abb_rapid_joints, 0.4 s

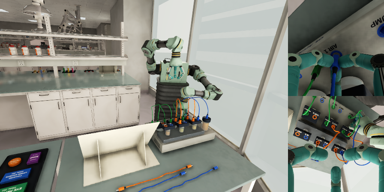R joints 129 14 -115 68 -82 110 79, 537 -74 451, -3 8 -100, -36 93 8, 30, tips 0 -23 132, 20 12 133, -20 11 133. L joints 65 22 -80 110 -152 112 156, 432 31 85, 7 -10 -99, -31 94 -11, 8, tips 0 13 132, 12 -6 132, -8 -5 132. Torso joints 416. Base. Camera 1542 -283 658, -94 -1 -33, -2 100 4
T_ROB_R: MoveAbsJ [128.6,13.8,-114.8,67.7,-82.4,110.5,79.4], vmax, fine, tool0;
T_ROB_R: g_MoveTo 30.3;
T_ROB_R: Set_thumb [0.0,-23.2,132.3];
T_ROB_R: Set_index [20.2,11.9,132.5];
T_ROB_R: Set_middle [-19.8,11.3,132.7];
T_ROB_L: MoveAbsJ [64.6,22.2,-80.0,110.3,-152.2,111.9,155.9], vmax, fine, tool0;
T_ROB_L: g_MoveTo 7.8;
T_ROB_L: Set_thumb [0.0,12.6,131.8];
T_ROB_L: Set_index [12.4,-5.8,131.7];
T_ROB_L: Set_middle [-8.1,-4.7,131.7];
Set_torso [415.9];
Set_base [0.0,0.0,0.0];

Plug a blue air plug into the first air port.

T_ROB_R: MoveAbsJ [128.5,13.7,-114.9,67.3,-82.5,110.6,79.1], vmax, fine, tool0;
T_ROB_R: g_MoveTo 30.2;
T_ROB_R: Set_index [20.1,11.9,132.6];
T_ROB_R: Set_middle [-19.8,11.1,132.7];
T_ROB_L: MoveAbsJ [63.0,22.0,-80.5,109.1,-153.1,110.4,155.8], vmax, fine, tool0;
T_ROB_L: g_MoveTo 0.0;
T_ROB_L: Set_thumb [0.0,-3.2,120.6];
T_ROB_L: Set_index [-9.6,5.3,113.5];
T_ROB_L: Set_middle [12.8,7.4,112.5];
Set_base [0.1,0.0,0.0];
